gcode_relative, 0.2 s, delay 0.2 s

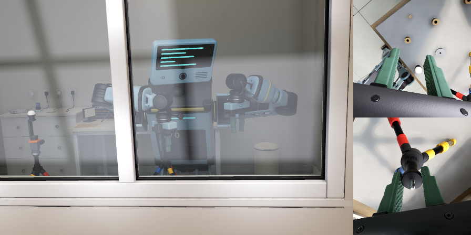R 474 -28 226, 0 0 -100, 64 77 0, 26. L 431 286 295, 1 1 -100, 68 -74 0, 36. Base. Camera 2051 221 643, -98 -12 -17, -11 99 -4

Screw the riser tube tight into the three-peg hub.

T1 G91 G1 X0.2 Y0.8 Z-0.1 A-0.3 B0.1 C-1.4 S0.3
